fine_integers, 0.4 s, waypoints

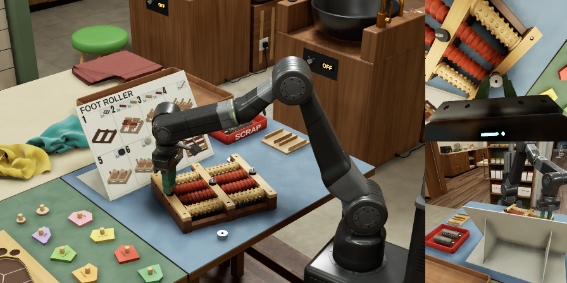R 560 239 83, 0 0 -100, -28 96 0, 27. Base. Camera -529 1541 1168, 51 -71 -48, -81 -58 -1
56044,23882,8284,-4381,31085,-3,2705,0,0,0

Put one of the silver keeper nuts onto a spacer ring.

56006,23857,8198,6587,30706,-34,1732,-21,12,-3
